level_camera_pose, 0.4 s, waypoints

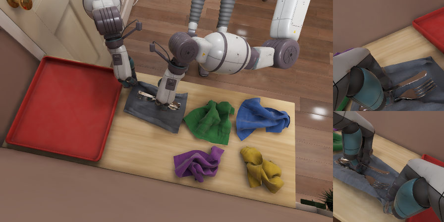R -115 726 356, 24 97 -1, -5 0 -100, 0, tips 19 51 153, 25 67 156, 6 58 153. L -5 730 269, -18 98 3, 13 0 99, 0, tips 21 -49 152, 30 -64 155, 6 -64 154. Base. Camera 765, 3 96 29, 100 -3 0
R471681339524597499495500400000t500500500i500500500m500500500 L499683317482598503513500599000t500500500i500500500m500500500 B500500500

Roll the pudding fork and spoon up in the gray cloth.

R471682339524597499495500400000t506528489i503478491m501494497 L499684317486599502513500599000t501498499i500502499m500499500
